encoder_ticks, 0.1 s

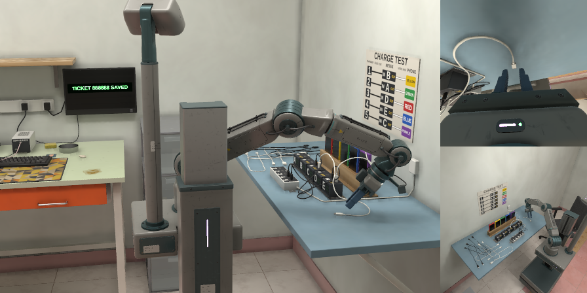R joints 127 56 25 61 -15 104 12, -165 -477 46, 27 54 -80, -90 44 0, 24. Torso joints 410. Base. Camera -1716 242 670, 95 -18 -25, -18 -98 0
3499,2682,2334,2743,1881,3229,2180,24,410,0,0,2048

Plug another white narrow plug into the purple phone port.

3508,2663,2332,2811,1881,3182,2184,24,410,0,0,2048
